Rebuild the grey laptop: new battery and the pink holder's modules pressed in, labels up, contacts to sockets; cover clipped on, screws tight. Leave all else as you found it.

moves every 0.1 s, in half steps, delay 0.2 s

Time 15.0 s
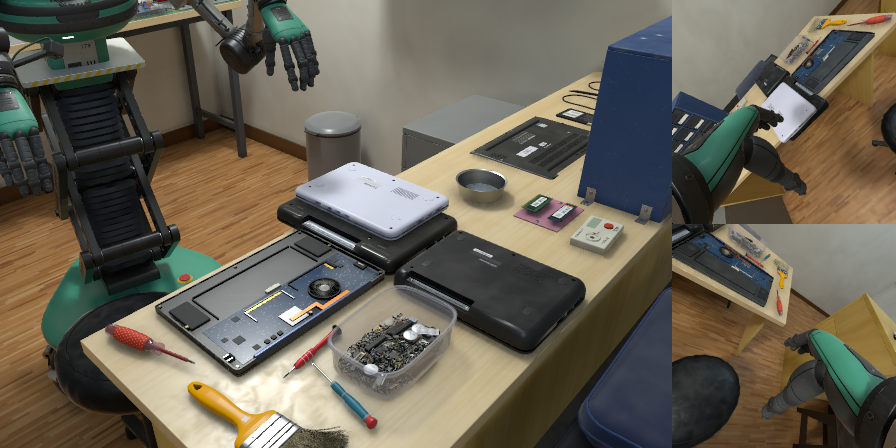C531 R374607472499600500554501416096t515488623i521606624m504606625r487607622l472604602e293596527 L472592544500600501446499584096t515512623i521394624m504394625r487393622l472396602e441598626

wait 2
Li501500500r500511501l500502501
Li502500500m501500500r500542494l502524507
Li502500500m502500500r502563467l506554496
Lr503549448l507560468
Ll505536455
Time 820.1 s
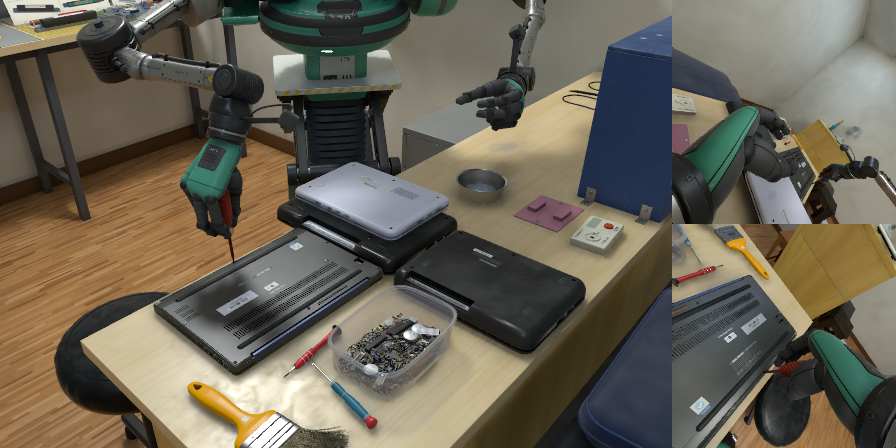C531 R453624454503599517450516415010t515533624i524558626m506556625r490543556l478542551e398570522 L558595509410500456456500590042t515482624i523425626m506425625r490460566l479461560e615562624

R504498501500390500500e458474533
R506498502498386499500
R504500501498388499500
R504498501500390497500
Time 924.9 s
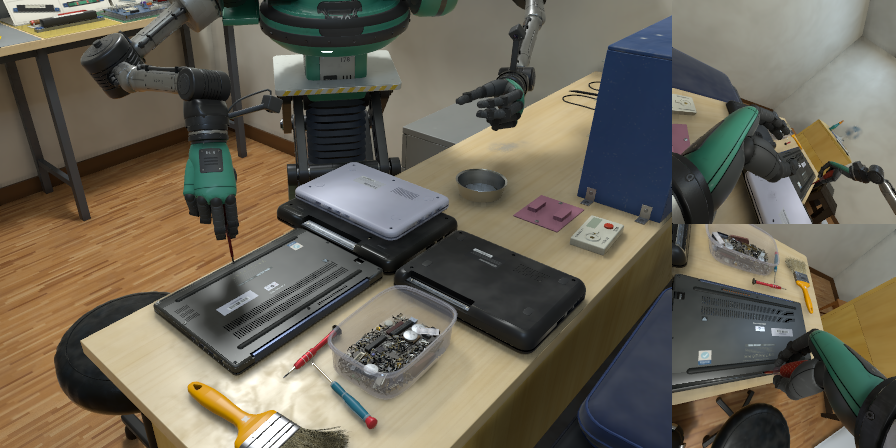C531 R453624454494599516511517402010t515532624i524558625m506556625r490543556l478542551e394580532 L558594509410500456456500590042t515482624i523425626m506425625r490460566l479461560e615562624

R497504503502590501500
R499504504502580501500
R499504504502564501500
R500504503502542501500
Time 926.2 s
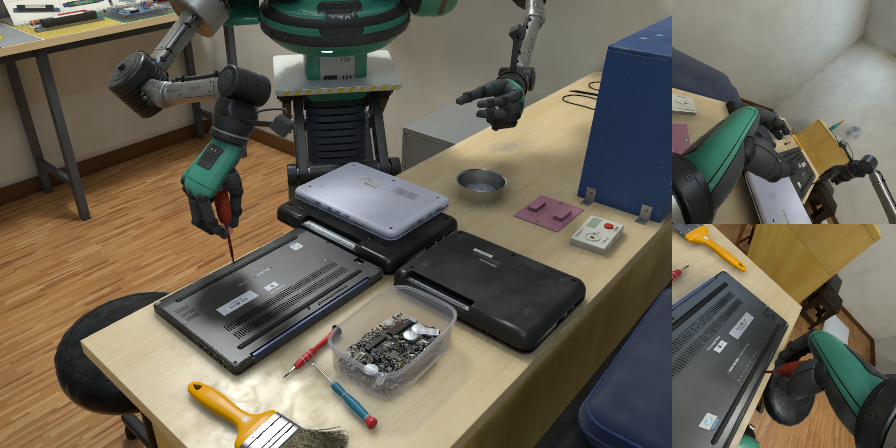C531 R453624455508599515430516430010t515532624i524558625m506556625r490543556l478542551e407588525 L558595509410500456456500590042t515482624i523425626m506425625r490460566l479461560e615562624

R503500500500396500500e442468530
R504500501500390500500
R506498499500390500500
R506498499500390497500
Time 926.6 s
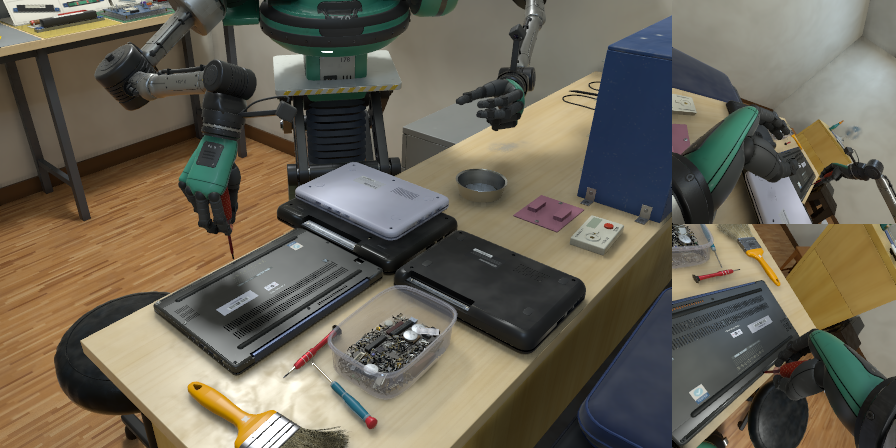C531 R453623455500598518473517405010t515532624i524558625m506556625r490543556l478542551e399584529 L558594509410500456456500590042t515482624i523425626m506425625r490460566l479461560e615562624

R506496499500392497500
R504496501498392499500
R503498503498390499500
R503500503500390497500
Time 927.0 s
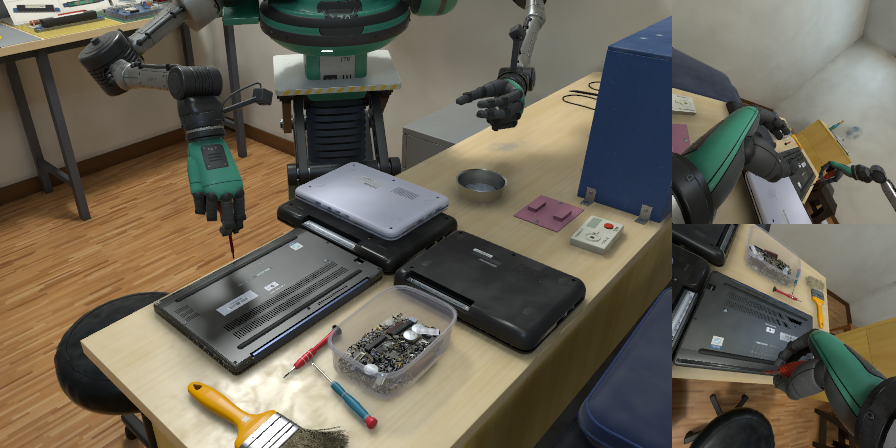C531 R454623455487598513548518414010t515532624i524558625m506556625r490543556l478542551e393578532 L558595508410500456456500590042t515482624i523425626m506425625r490460566l479461560e615562624

R503498503500392497500
R503498503500392500500
R502498504500392500500
R502498504500390500500
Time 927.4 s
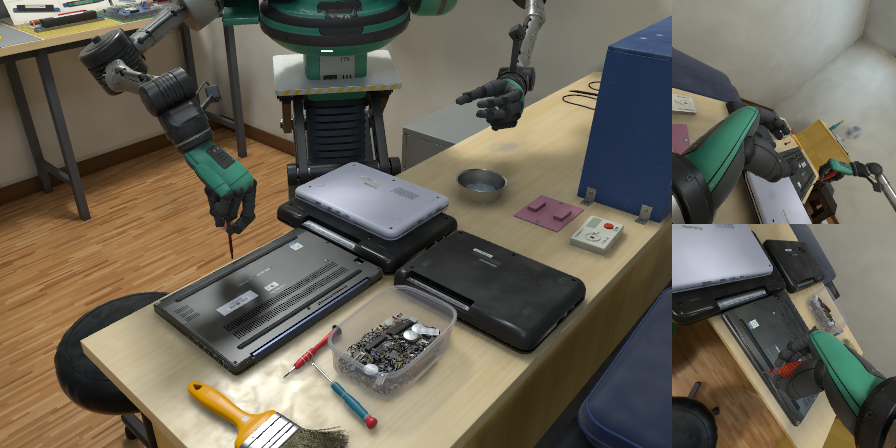C531 R454623455482598500595517474010t515532624i524558625m506556625r490543556l478542551e396578528 L558595508410500456456500590042t515482624i523425626m506425625r490460566l479461560e615562624

R499500504500390500500
R497500503500392500500
R497502503500392500500
R497500503502398501500e541470461
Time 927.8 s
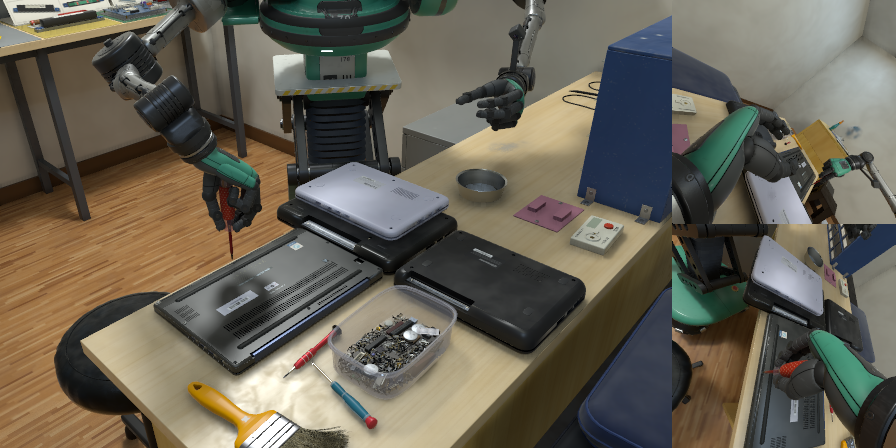C531 R455623455488598487585517550010t515532624i524558625m506556625r490543556l478542551e405577519 L558595508410500456456500590042t515482624i523425626m506425625r490460566l479461560e615562624

R497500500500436503500
R496498499500476503500
R499500502
hold
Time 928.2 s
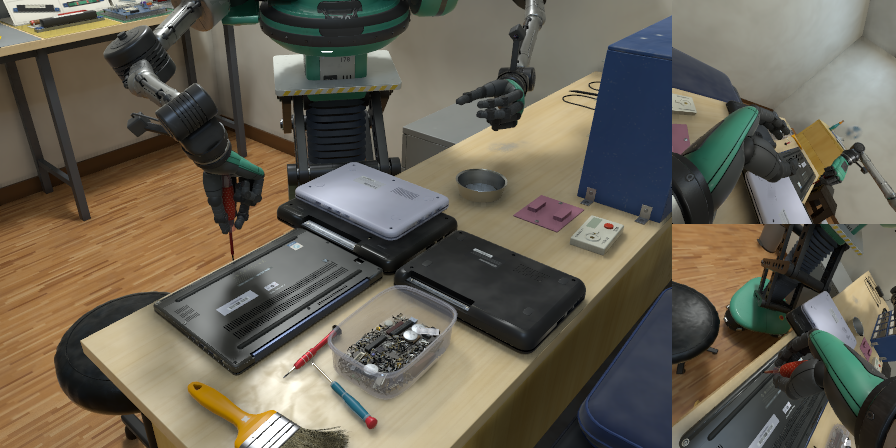C531 R455623455499599483537516592010t515532624i524558625m506556625r490543556l478542551e413572512 L558595508410500456456500590042t515482624i523425626m506425625r490460566l479461560e615562624

hold
R501504498
R501508498
hold
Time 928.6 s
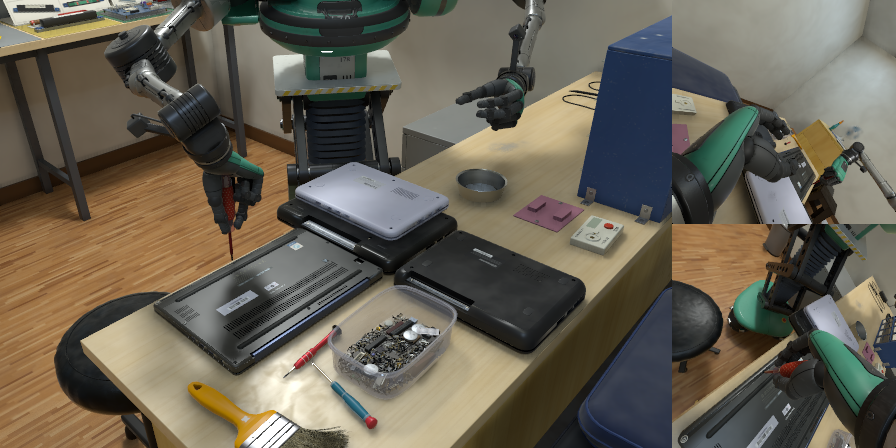C531 R455623455499599483535516592010t515532624i524558625m506556625r490543556l478542551e413572512 L558594508410500456456500590042t515482624i523425626m506425625r490460566l479461560e615562624

hold
hold
R500500500500508500500
R501502498500522500500
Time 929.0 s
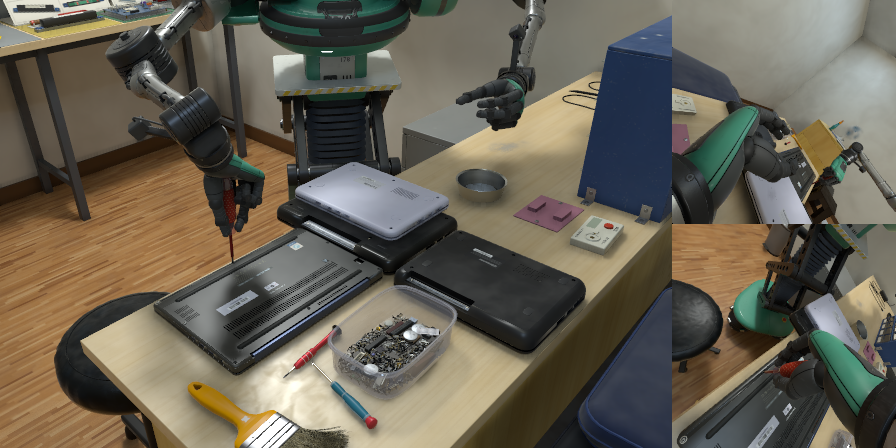C531 R455624455498599483535516592010t515532624i524558625m506556625r490543556l478542551e414572512 L558595508410500456456500590042t515482624i523425626m506425625r490460566l479461560e615562624

R500504497500536500500t503516495i498490496m501497499
R501504496500550500500
R500504497500564500500
R500504497500580500500
